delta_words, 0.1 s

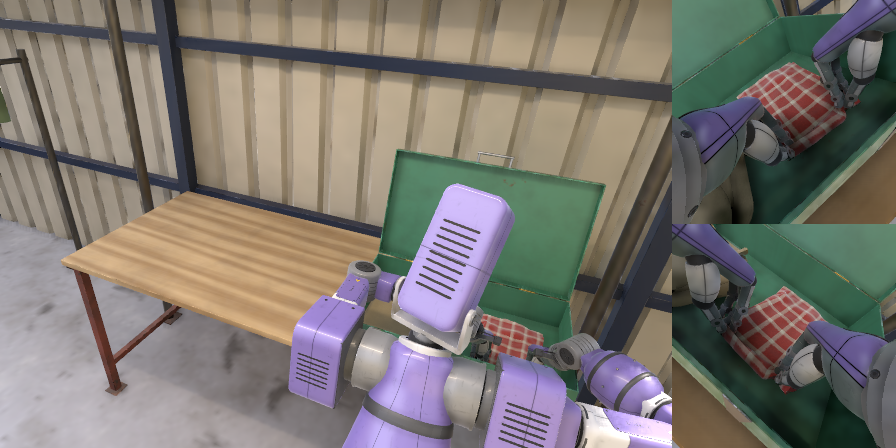R 568 916 819, -17 98 -6, 14 8 99, 0, tips 13 37 125, 21 48 125, 3 51 126, -13 47 122. L 455 916 868, 8 98 -16, -62 -8 -78, 0, tips 17 -38 125, 23 -53 126, 4 -51 125, -12 -47 121. Base. Camera 947, 2 48 87, 100 -4 0

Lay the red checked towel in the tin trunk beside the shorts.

R right 1 down 1 near 1 tipaway 0t503514495i499496498m501499498r500505500 L down 1 tipaway 0t500488495i498506497m500500498r499495501 B500500500
